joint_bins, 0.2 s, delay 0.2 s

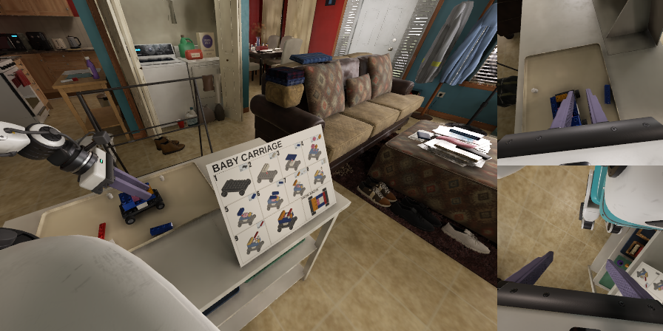R joints 113 52 -70 137 -51 104 -88, 242 -185 285, 0 0 -100, 0 100 0, 128. L joints 38 129 -78 112 -31 35 -73, 277 548 114, 46 -19 -87, -40 -92 -1, 29. Torso joints 328. Base. Head 35 38. Camera 141 49 530, 65 45 -61, 57 -82 0

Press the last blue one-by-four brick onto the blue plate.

128 129 128 128 128 128 128 255 127 123 118 141 120 113 121 58 128 128 128 128 128 128
